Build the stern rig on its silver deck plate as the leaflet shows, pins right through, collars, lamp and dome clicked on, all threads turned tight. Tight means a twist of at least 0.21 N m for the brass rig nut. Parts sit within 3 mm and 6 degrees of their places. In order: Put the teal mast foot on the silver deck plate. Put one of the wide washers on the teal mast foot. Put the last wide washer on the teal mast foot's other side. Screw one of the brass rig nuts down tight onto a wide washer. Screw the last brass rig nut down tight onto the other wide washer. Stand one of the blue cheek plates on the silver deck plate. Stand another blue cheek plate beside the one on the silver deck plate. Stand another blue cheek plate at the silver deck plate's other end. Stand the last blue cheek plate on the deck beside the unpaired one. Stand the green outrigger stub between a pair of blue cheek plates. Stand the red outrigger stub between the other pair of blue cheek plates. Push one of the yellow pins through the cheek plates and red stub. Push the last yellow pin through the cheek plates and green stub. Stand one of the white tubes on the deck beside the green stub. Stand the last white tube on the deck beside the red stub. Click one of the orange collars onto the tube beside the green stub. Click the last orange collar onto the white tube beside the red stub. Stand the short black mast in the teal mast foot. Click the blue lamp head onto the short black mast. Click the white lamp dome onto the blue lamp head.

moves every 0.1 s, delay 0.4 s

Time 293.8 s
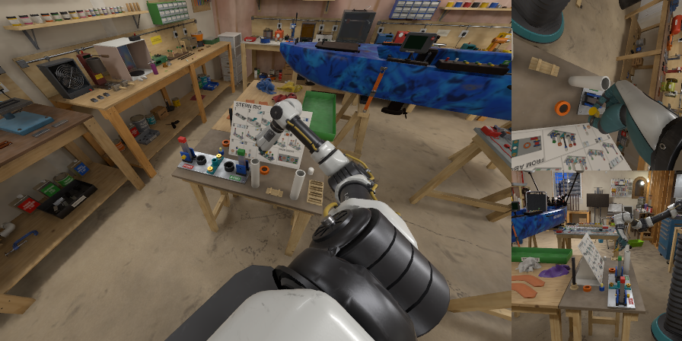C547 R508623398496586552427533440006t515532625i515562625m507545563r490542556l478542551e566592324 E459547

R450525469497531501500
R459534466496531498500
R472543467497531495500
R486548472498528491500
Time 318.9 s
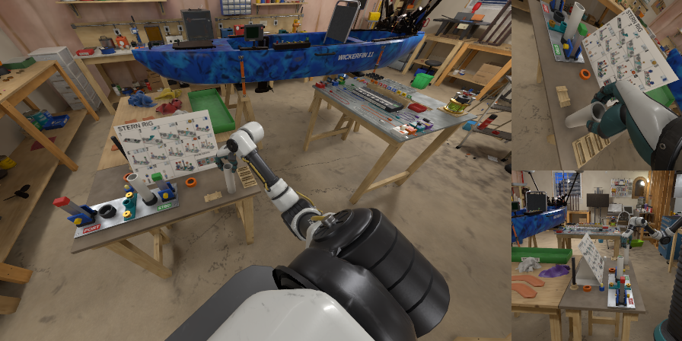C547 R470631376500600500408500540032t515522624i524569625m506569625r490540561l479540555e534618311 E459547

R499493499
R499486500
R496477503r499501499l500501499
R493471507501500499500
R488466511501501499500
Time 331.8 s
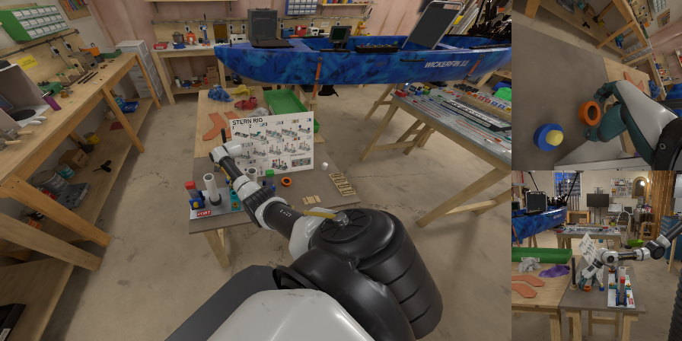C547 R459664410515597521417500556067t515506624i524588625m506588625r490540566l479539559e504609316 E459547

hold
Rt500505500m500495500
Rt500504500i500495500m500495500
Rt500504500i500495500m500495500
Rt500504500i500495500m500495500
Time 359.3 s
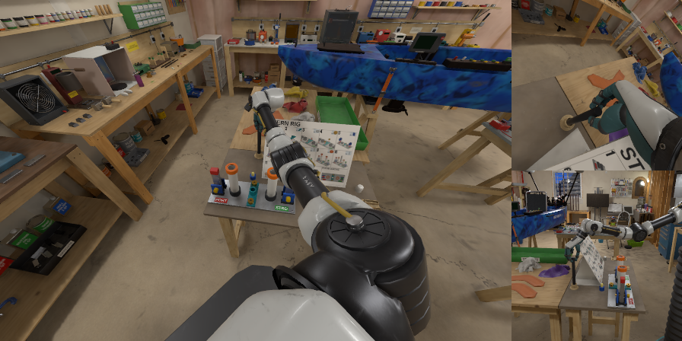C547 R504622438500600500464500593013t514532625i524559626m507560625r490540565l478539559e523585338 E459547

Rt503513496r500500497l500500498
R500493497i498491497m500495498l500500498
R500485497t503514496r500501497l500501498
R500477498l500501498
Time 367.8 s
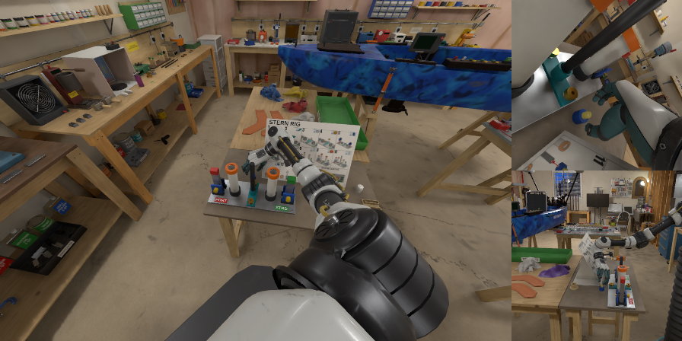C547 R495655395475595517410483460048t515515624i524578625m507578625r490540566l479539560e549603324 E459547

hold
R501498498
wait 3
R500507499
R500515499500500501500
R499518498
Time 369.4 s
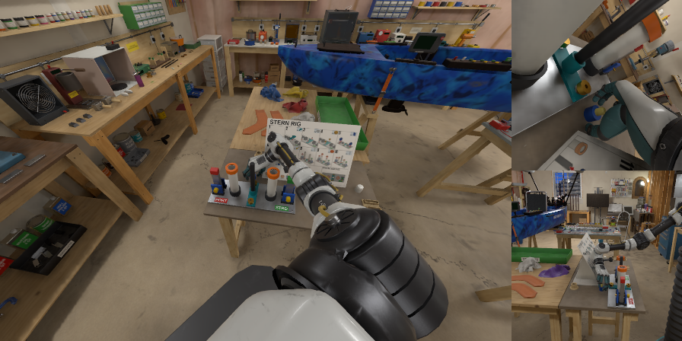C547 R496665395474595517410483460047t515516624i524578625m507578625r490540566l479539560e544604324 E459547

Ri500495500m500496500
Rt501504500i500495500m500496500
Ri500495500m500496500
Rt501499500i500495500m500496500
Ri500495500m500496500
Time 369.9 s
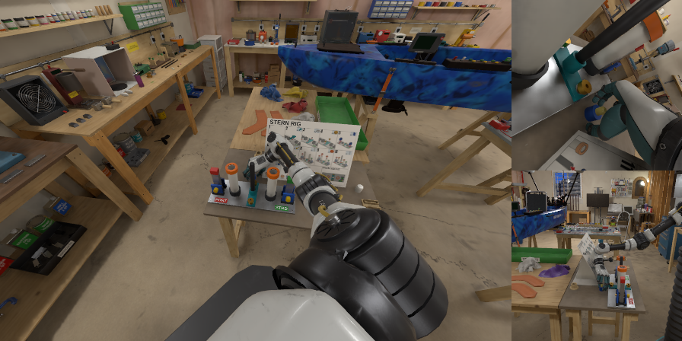C547 R496665396474595518410483460042t514518624i524575625m507575625r490540566l479539560e544605324 E459547

Ri500495500m500496500
Ri500495500m500496500
Ri500495500m500496501
Rt501499501i500495500m500496501
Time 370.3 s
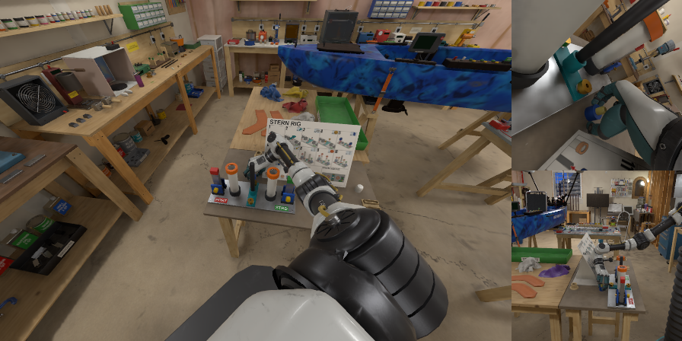C547 R496665395474595518410483460035t514520624i524569625m507571625r490540566l479539560e544605324 E459547

Ri500495500m500495500
Ri500495500m500494500
Ri500500499m500494499
Rt501505500i500498499m500498499
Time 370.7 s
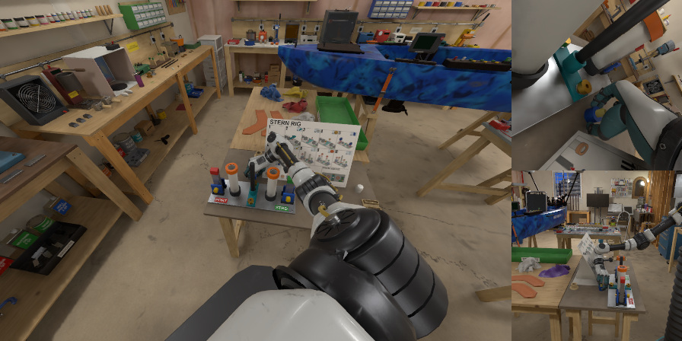C547 R496665395474595518410483460031t514519624i524563625m507566625r490540566l479539560e544605324 E459547

Rt501513498i499495498m499497498r500500498l500500498
Rt502520496i498491497m499494496r500500497
Rt502521495i498490497m499491496l501500497
Ri498490497m500490496r500500497
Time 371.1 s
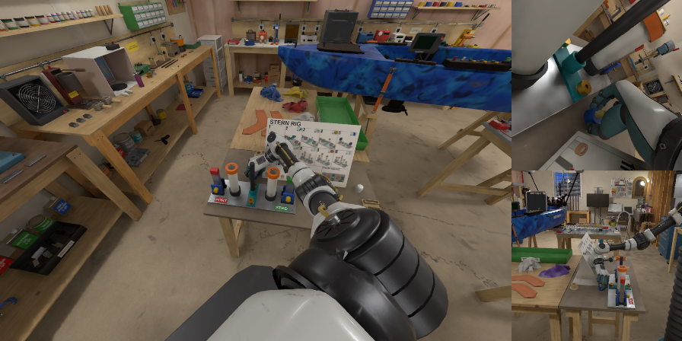C547 R496665395474595518410483460027t514518624i524559626m507561626r490540566l479539560e544605324 E459547

Rr500500497l501500498
Rl500500498
Rm499490496r500500497l500500498
hold
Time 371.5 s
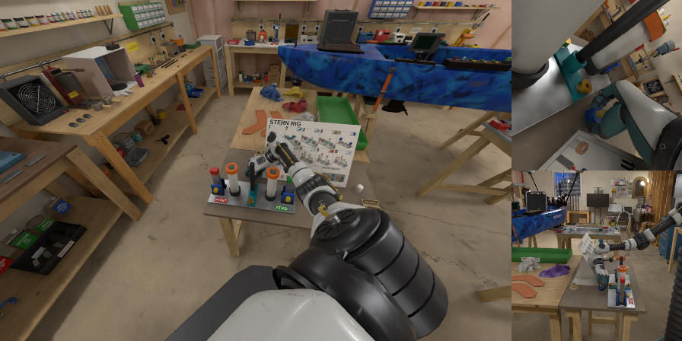C547 R496665395474595518410483460024t514521624i524559625m506561625r490540563l479539558e544605324 E459547

R500498498r500501497l500501498
R500490498
R500481498500499500500
R500470496500497501500t502514497i499493498m500493497r500501498l500501498
R499462493499495502500
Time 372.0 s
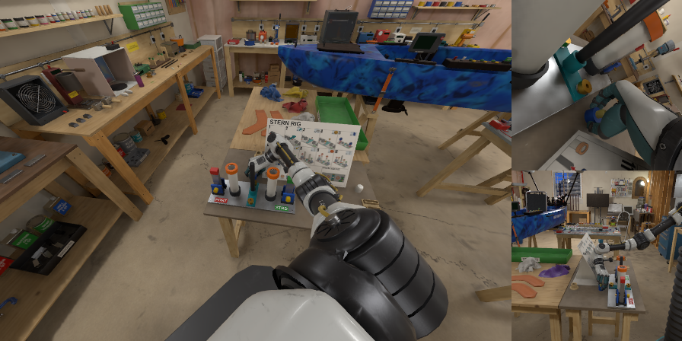C547 R496665395474595518410483460024t514521624i524559625m506561625r490540559l479540554e544605324 E459547

R499451491499492502500t501514497
R499445489500490503500r499501499
R499440486501489503500t500516497i498492497
R500438483501488502500t500518496i498491497m500492496
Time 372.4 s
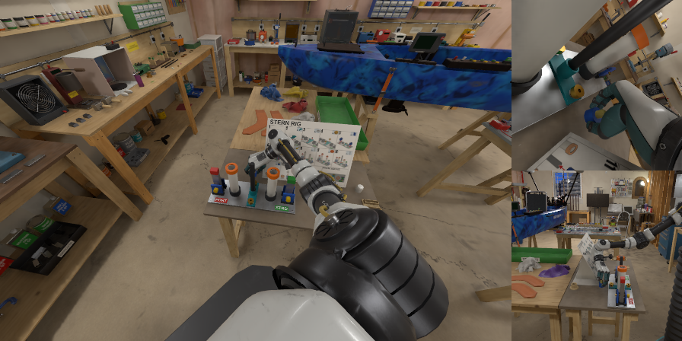C547 R496657394473595517411482458024t515521624i524559626m506561625r490541557l478541552e547604323 E459547

R500438480501487501500t501520495i498490496m500491496r500501500
R501440477502487500500
R501445472502486499500
R501453468501486499500i498491497
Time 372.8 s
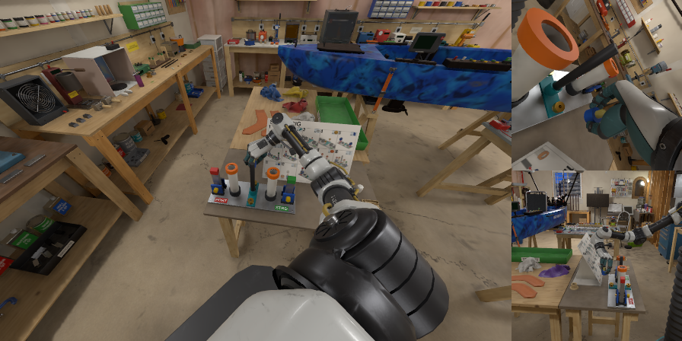C547 R495632389467594512420480444024t514521624i524558625m506561625r490542556l478541551e557596326 E459547

R500467466500486498500
R500482467499487498500
R500495474499491498500
R500502483498494498500
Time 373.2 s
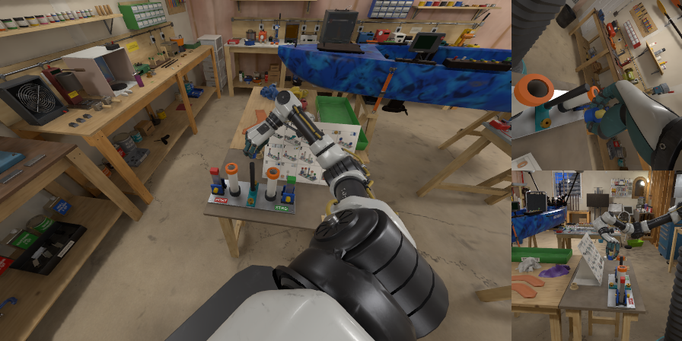C547 R496613380466594509430482431024t514521624i524558625m507561625r490543556l478541551e563590328 E459547

R500503491t501514498i499493498m499493498
hold
Rt501514497
hold
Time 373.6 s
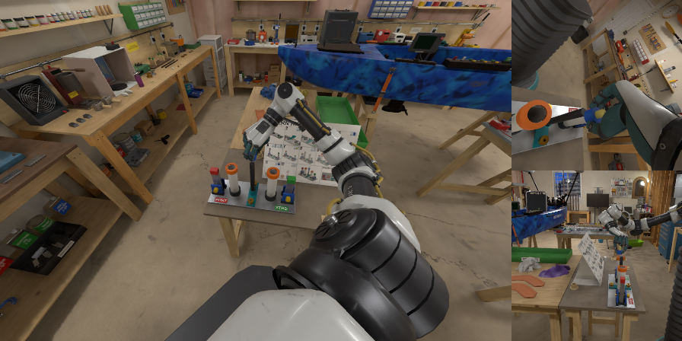C547 R496607369468595504441484421024t514521624i524558625m507561625r490543556l478541551e568585328 E459547

hold
hold
hold
R499499499
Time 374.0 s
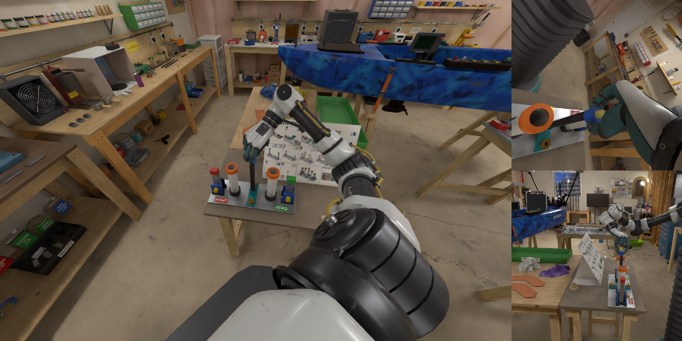C547 R496608367469595502442483420024t514521624i524558626m506561626r490543556l478541551e568586327 E459547

hold
R499499499
hold
hold
R498501496500500499500
R497503495500500498500
R497503495500500498500
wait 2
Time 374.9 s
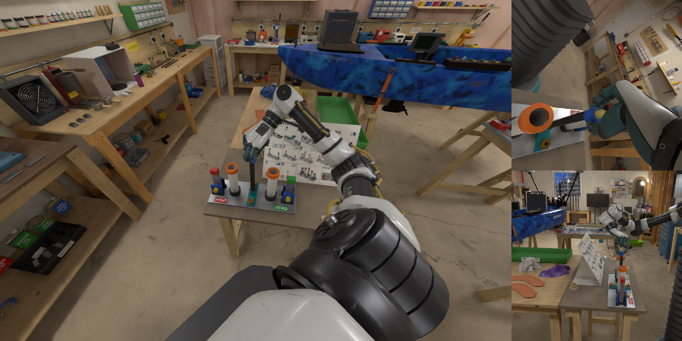C547 R496608368469595502442483420024t514521624i524558626m506561626r490543556l478541551e567586327 E459547

hold
hold
R500500499500500499500
R500502499
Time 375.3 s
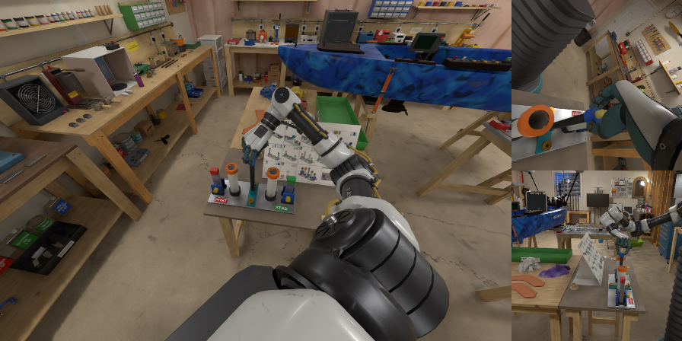C547 R495609366471596502442484420024t514521624i524558626m506561626r490543556l478541551e567587327 E459547

R500504499500500499500
R500506499
R500508499
R499508499
R499506499t501516497i498492497m500492496
R499504499t502517496i498492497m500491495
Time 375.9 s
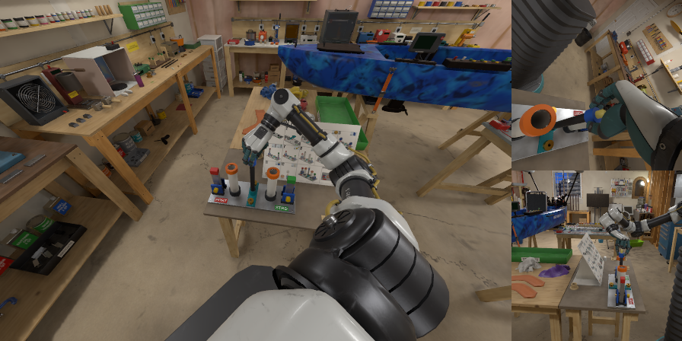C547 R496611366472596502442485420024t514521624i524558626m506561626r490543556l478541551e566588327 E459547

Rt503519496i498491497m499490495
Ri498492497m499490496
hold
hold
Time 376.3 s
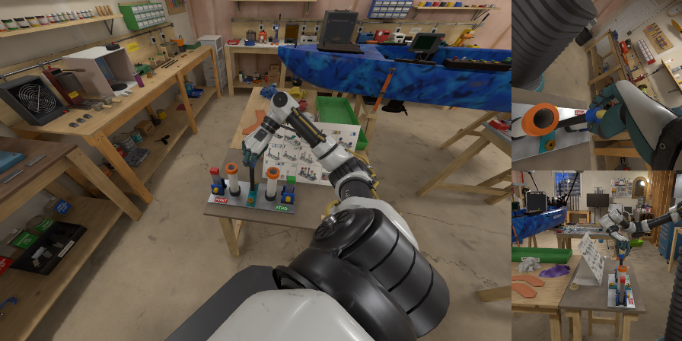C547 R496613367472596502442485420023t513522624i524557625m506561625r490543556l478541551e566589327 E459547

R499505499t504529492i497487495m500486494
R499508499t506537487i497483493m499482491
R499511499t506537486i497483492
R500513499t506538486i497482492m499480491
R499512500m500481491
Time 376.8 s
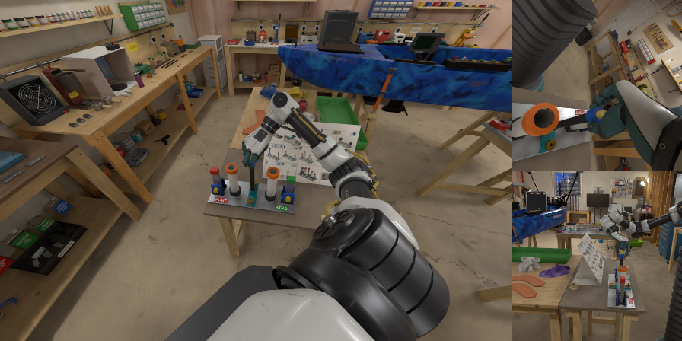C547 R496614367472596502442485420022t513522624i524557625m506561625r490543556l478541551e566589326 E459547

hold
R498503500
R498498500i494488494m499479490
R498496500
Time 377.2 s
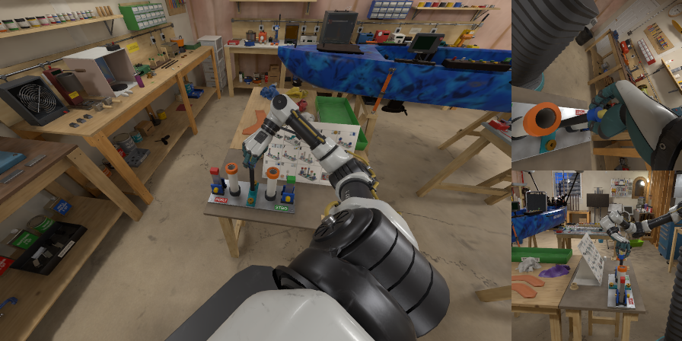C547 R496616367472596503442485420020t512523624i526555624m509561625r490543556l478541551e566590327 E459547

R498495499
R499495498t508530490i497488495m498482492l500501499
Rt508526492i498489496m497484493
hold
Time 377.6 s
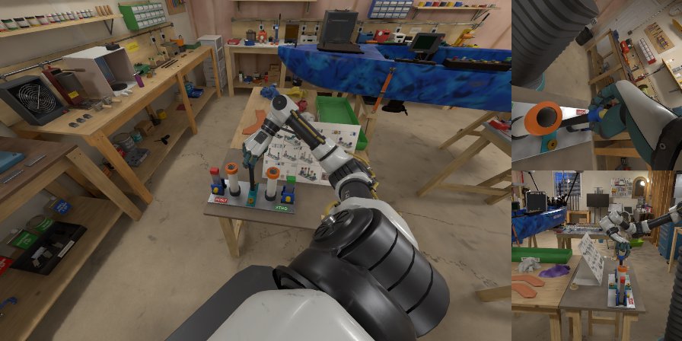C547 R496615367472596502442485420019t510524624i524553624m507562626r490543556l478541551e566590326 E459547

hold
hold
R499498499499500500500
Rt505526493
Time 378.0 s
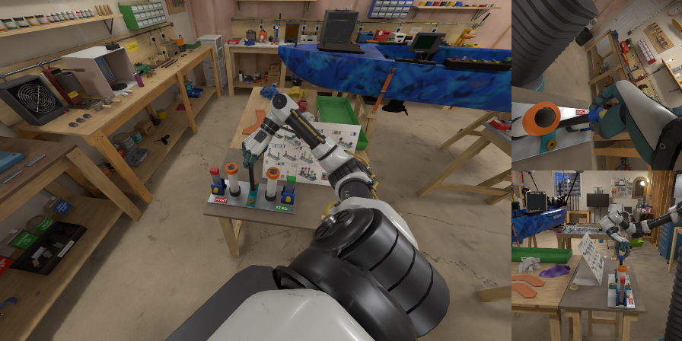C547 R496615366472596502442485420020t510524624i523554625m507562626r490543556l478542551e566590326 E459547

R499502498
R500508498t504525492
R500511498
R500512499t505528491i497487494m499482491
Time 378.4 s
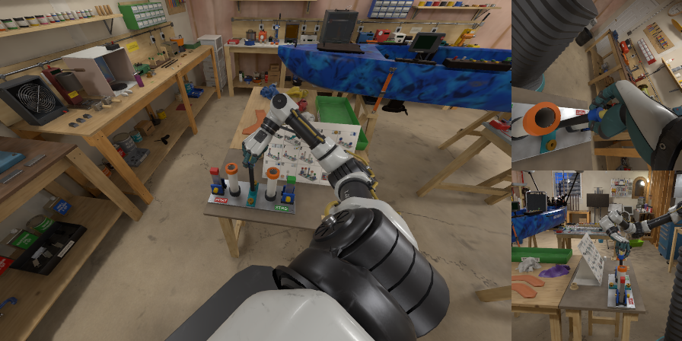C547 R496615366472596501442484420020t511524624i524555625m506563626r490543556l478542550e566590326 E459547

R500513500t508533489i497486493m499481491
Rt510536487i497485493m499479490
R499507502i497485493
R499502502
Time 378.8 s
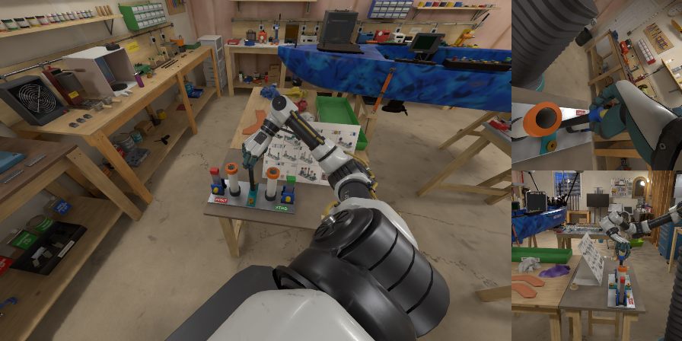C547 R495616367472596502442484420019t509524623i523554625m506562626r490543556l478542550e566591326 E459547

R499499501
R499497499
R499497498
R499497498m498480490
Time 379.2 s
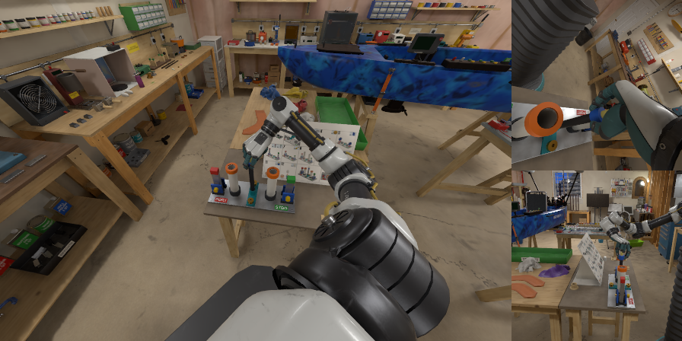C547 R496616367472596502442484420019t508524623i523554624m507562626r490543556l478542550e566591326 E459547

Rt508528491i499489495m499483492r500500499
Rt507526492m499484493
hold
R499498499i497490496
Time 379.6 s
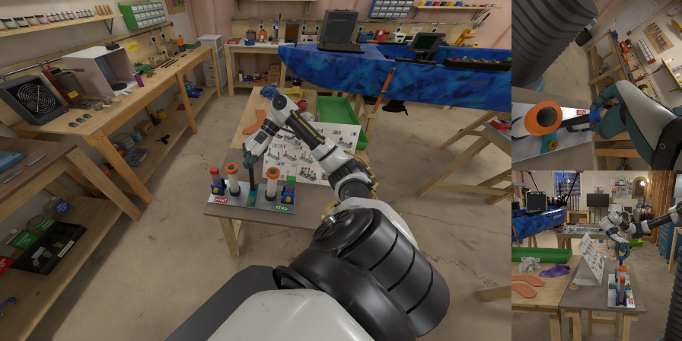C547 R496616366472596501442484420019t509524623i522554624m507562626r490543556l478542550e566590325 E459547

hold
hold
hold
R501498498t504526493i498488495
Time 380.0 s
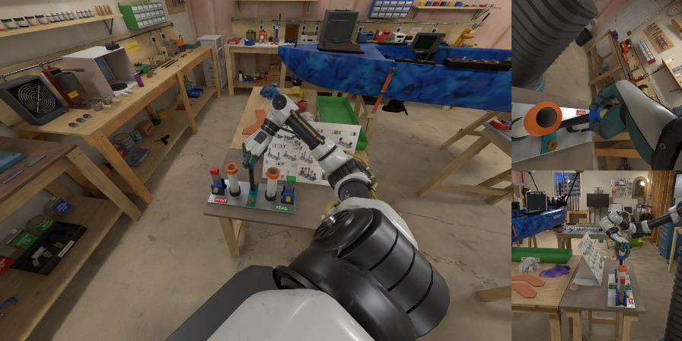C547 R496616366472596501442484420019t510524623i524554624m505562626r490543555l478542550e566590326 E459547

R502498497
R503498497
R503498497
Rt503526492
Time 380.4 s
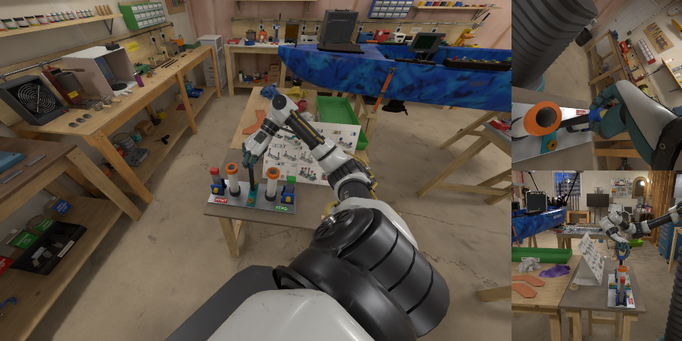C547 R496616366472596501442484420020t511524623i523555625m505563626r490543555l478542550e566590326 E459547

R500498498
hold
hold
hold
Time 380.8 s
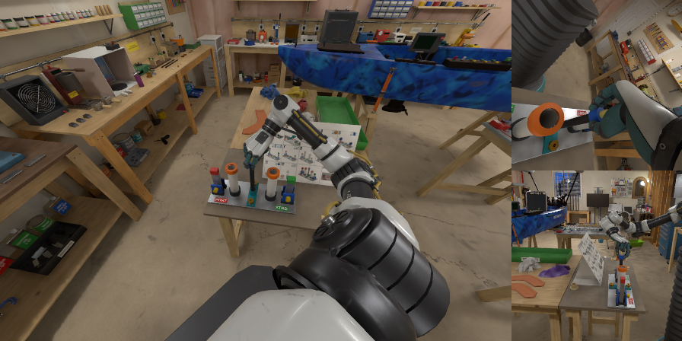C547 R497615366472596501442484420019t510524624i524554625m505562626r490543555l478542550e568589325 E459547

Rt502513497i498495498m501491497
Rt501500500i500500501m500499500
Rt500498500i500502500m500502500
Rt500496500i500504500m499504500
Rt501492500i501516499m499511499r500499502l500499502
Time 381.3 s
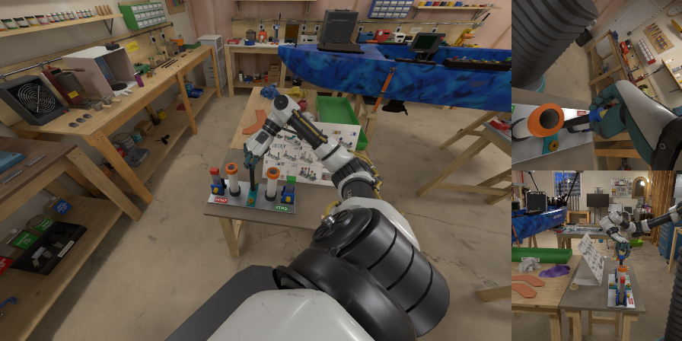C547 R497615366472596501442484420019t509524624i524554625m505563626r490543555l478542550e568589325 E459547

Rt504491500i500520500m500512499r500499504
Rt505497500i500515500m501508499r500498507l501498506
Rt504503500r500500505l501497505
Rr500499503l501498505
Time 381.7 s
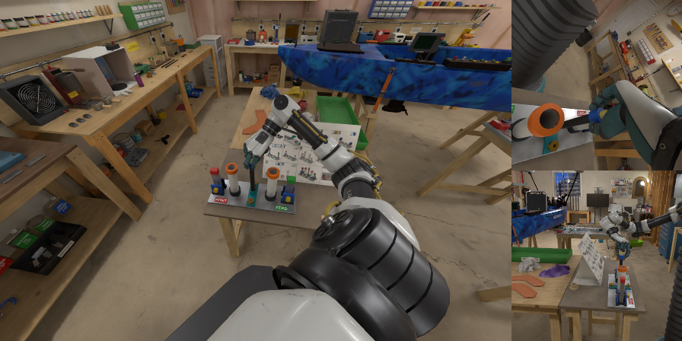C547 R497615366472596501442484420025t509521624i524556625m505565627r490543555l478542550e568589325 E459547

Rr500500502l500499504
R501494499m500499500r500500502l500500502
R502485498r500500502l500500502
R502478499500502499500r500500502
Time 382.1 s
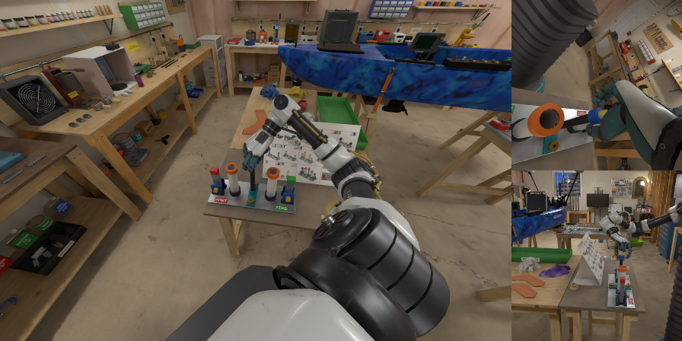C547 R497615366472596501442484420045t514515624i524574625m506576626r490541561l478540555e568589325 E459547

R500476500499505497500
R498477501498511494500r500499501
R494480501496516491500r500499501
R493482502496521489500t501511501i500489501m501488500
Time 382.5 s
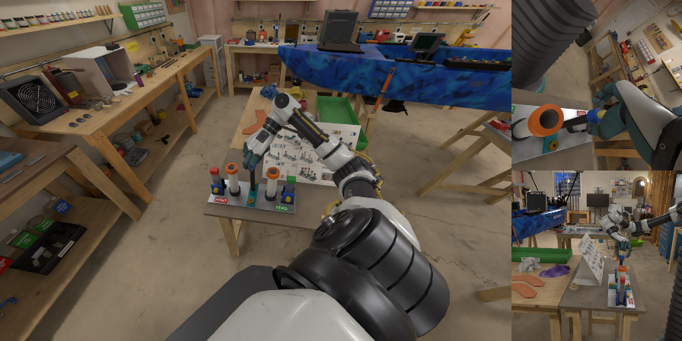C547 R498613366472596501442484420041t514518624i524574625m506575626r490541564l478539559e569587326 E459547

R492486502496523488500
R493490502497522489500t501511500i499489500m500489499
R495494501498519492500
R497498500499515494500t500503499i499496499
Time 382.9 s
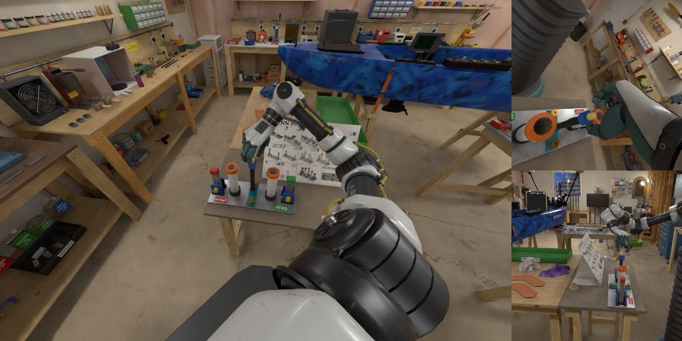C547 R497605366480598502430487430041t514518624i524574625m506575626r490540565l478539560e569584327 E459547

R499501499499510495500t501513496i499492498m500493498r500500498l501501498
R499502498499506497500t499503500i500495500m500496500r500500501l501500500
Rm500496501r500500501
Rt499498502i501498501m500498501
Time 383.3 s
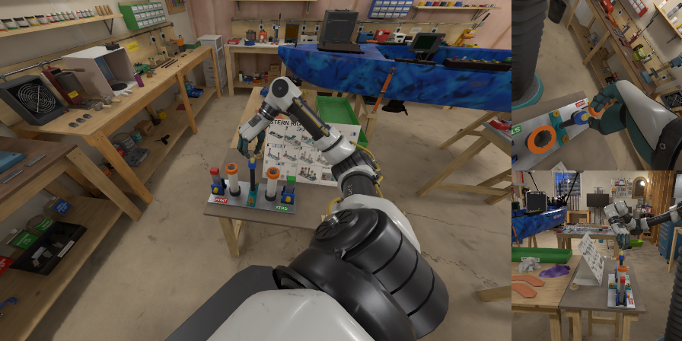C547 R496601368495600501411496454017t515530624i524562626m506562625r490540566l478539560e568584328 E459547

Rt500502501i500496500m500496500
Rt500504500i500495500m500495500
Rt500505500i500495500m500495500
Rt500505500
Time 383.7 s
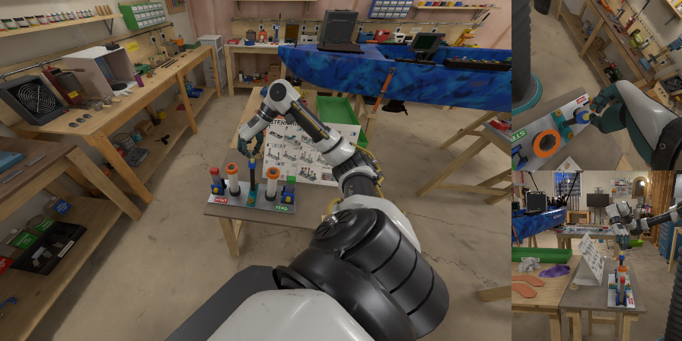C547 R495602367500600500407499464007t515536624i523557625m506558625r490540566l479539559e568585328 E459547

Rt500504500
Rt501505499i499497499m500497499
Rt502518493i497491496m499491496r500500498l500500498
Rt504530485i496485493m498485492r500500497l500500497
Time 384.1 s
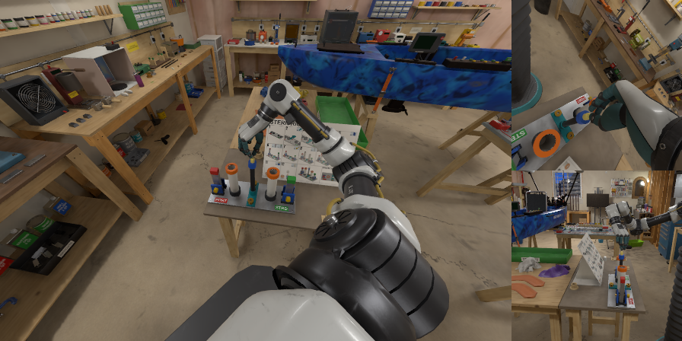C547 R495602367499600500407499463000t515538624i524552626m506552625r490540566l479539560e568585328 E459547

Rt503523489i497489495m499489494l501500497
Rt502513495i499493497m499494497r500500497l501501497
Rt500503498i500498499m499500499r500500497
Rt500500499i500499499m498501500r500500497l500500498
